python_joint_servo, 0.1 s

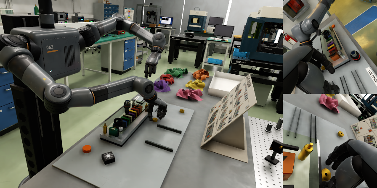R joints 59 16 -59 79 56 -57 5, 596 145 36, 0 0 -100, 47 88 0, 38, tips 17 19 123, 26 74 125, 6 74 125, -13 40 67. L joints 100 104 -116 101 -35 64 93, 466 319 188, 0 0 -100, -18 98 0, 14, tips 17 -25 124, 25 -67 124, 6 -44 75, -13 -40 66. Torso joints 654. Base. Camera 888 -692 545, -38 83 -40, 89 44 7
right.servo_j([1.030, 0.284, -1.038, 1.382, 0.972, -0.998, 0.084])
right.gripper.move(0.038)
right.move_thumb(0.017, 0.019, 0.123)
right.move_index(0.026, 0.074, 0.125)
right.move_middle(0.006, 0.074, 0.125)
right.move_ring(-0.013, 0.040, 0.067)
left.servo_j([1.745, 1.821, -2.024, 1.757, -0.615, 1.112, 1.617])
left.gripper.move(0.014)
left.move_thumb(0.017, -0.025, 0.124)
left.move_index(0.025, -0.067, 0.124)
left.move_middle(0.006, -0.044, 0.075)
left.move_ring(-0.013, -0.040, 0.066)
torso.move(0.654)
base.move(0.000, 0.000, 0.000)

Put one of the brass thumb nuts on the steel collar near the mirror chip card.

right.servo_j([1.018, 0.278, -1.047, 1.372, 0.963, -0.981, 0.079])
right.gripper.move(0.032)
right.move_thumb(0.017, 0.026, 0.122)
right.move_index(0.026, 0.070, 0.124)
right.move_middle(0.006, 0.070, 0.124)
right.move_ring(-0.013, 0.040, 0.066)
